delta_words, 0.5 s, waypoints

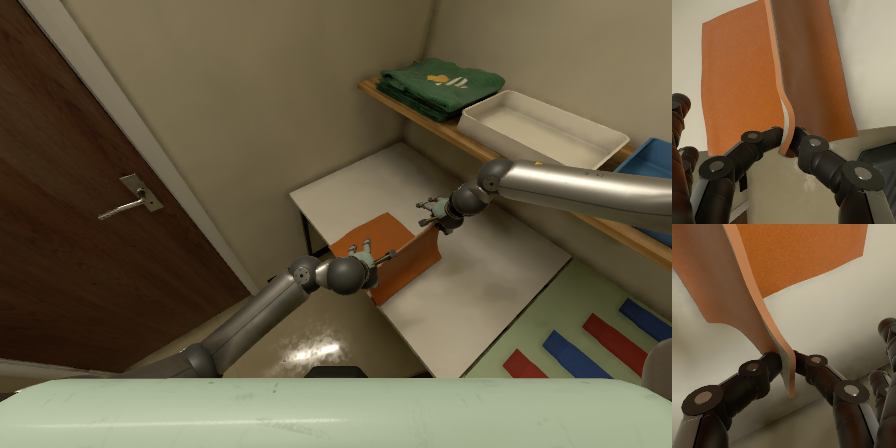R 334 613 472, 8 91 40, -42 -34 84, 0, tips 0 -10 144, 23 78 145, 0 7 148, -23 78 145. L 103 616 307, 36 81 47, 37 33 -87, 0, tips 0 10 146, 23 -78 145, 0 -6 147, -23 -78 145. Base. Head 0 53. Camera 1544, 0 80 60, 100 0 0

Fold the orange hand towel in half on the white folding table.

R up 1 near 1 tipaway 0t500533478i500500500m500451459r500500500 L left 1 up 1 near 1 open 1t500466477i500500500m500547460r500499500 B568548499 E499500
